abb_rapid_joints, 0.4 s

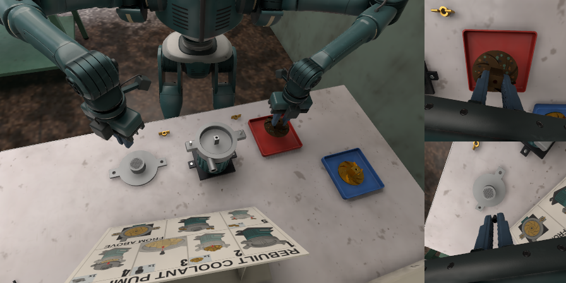R joints 111 36 -102 83 -73 93 -102, 518 -195 211, 0 0 -100, 53 85 0, 9. L joints 117 58 -125 121 -83 73 59, 385 250 89, 0 0 -100, -2 100 0, 22. Torso joints 384. Base. Camera 808 -43 705, -49 9 -86, 6 100 7
T_ROB_R: MoveAbsJ [111.4,36.2,-102.4,83.3,-73.1,92.7,-102.3], vmax, fine, tool0;
T_ROB_R: g_MoveTo 8.9;
T_ROB_L: MoveAbsJ [117.1,57.9,-124.5,120.9,-83.2,73.5,58.9], vmax, fine, tool0;
T_ROB_L: g_MoveTo 22.3;
Set_torso [383.6];
Set_base [0.0,0.0,0.0];

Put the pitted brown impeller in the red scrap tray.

T_ROB_R: MoveAbsJ [111.4,36.2,-102.4,83.4,-73.1,92.7,-102.3], vmax, fine, tool0;
T_ROB_R: g_MoveTo 6.6;
T_ROB_L: MoveAbsJ [116.3,58.9,-125.3,121.1,-84.5,72.9,61.3], vmax, fine, tool0;
T_ROB_L: g_MoveTo 1.0;
Set_base [-0.1,-0.1,0.0];
